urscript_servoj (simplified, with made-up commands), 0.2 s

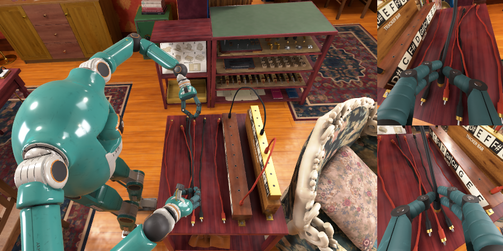R joints 27 71 -15 121 91 -45 52, 462 -195 114, 41 69 -60, 91 -37 18, 4, tips 0 -16 146, 12 3 146, -12 6 147. L joints 40 84 -40 112 128 -35 12, 460 210 96, 28 -77 -57, -96 -18 -22, 3, tips 0 13 145, 12 -5 147, -12 -10 146. Torso joints 450. Base. Camera 500 -535 888, -6 65 -76, 100 2 -6
right: servoj([0.4678, 1.2458, -0.2666, 2.1126, 1.5900, -0.7867, 0.9015])
right: rq_move(247)
right: set_thumb([0.000, -0.016, 0.146])
right: set_index([0.012, 0.003, 0.146])
right: set_middle([-0.012, 0.006, 0.147])
left: servoj([0.7060, 1.4650, -0.6974, 1.9522, 2.2269, -0.6175, 0.2037])
left: rq_move(249)
left: set_thumb([0.000, 0.013, 0.145])
left: set_index([0.012, -0.005, 0.147])
left: set_middle([-0.012, -0.010, 0.146])
set_torso([0.450])
set_base([0.000, 0.000, 0.0000])

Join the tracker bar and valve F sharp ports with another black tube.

right: servoj([0.3821, 1.1707, -0.1821, 2.1005, 1.6259, -0.6410, 0.8650])
right: rq_move(255)
right: set_thumb([0.000, -0.004, 0.141])
right: set_index([0.012, -0.006, 0.142])
right: set_middle([-0.012, -0.005, 0.142])
left: servoj([0.5471, 1.3591, -0.5681, 1.9466, 2.3573, -0.4614, 0.0853])
left: rq_move(255)
left: set_thumb([0.000, 0.001, 0.140])
left: set_index([0.012, 0.005, 0.142])
left: set_middle([-0.012, -0.001, 0.142])
set_base([0.000, 0.000, 0.0001])
